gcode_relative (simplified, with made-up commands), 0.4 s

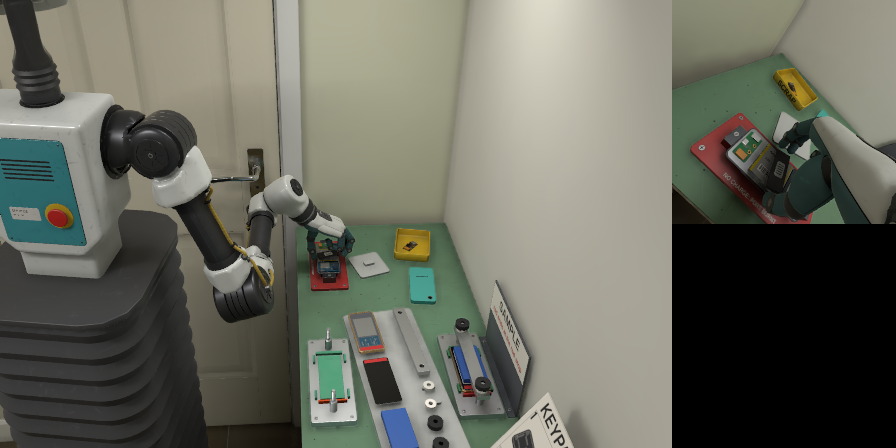R 361 -431 45, 0 -1 -100, 37 -93 1, 60, tips 15 10 124, 23 84 126, 6 85 125, -10 40 66, -21 39 60. Base. Camera -948 -572 986, 83 8 -55, 10 -100 1

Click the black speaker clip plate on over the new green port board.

G91 G1 X0.0 Y0.0 Z0.0 A0.0 B0.0 C0.0 S50.3
M100 (thumb) 0.0 5.2 0.0
M100 (index) 0.0 -3.8 0.0
M100 (middle) 0.0 -5.2 0.0
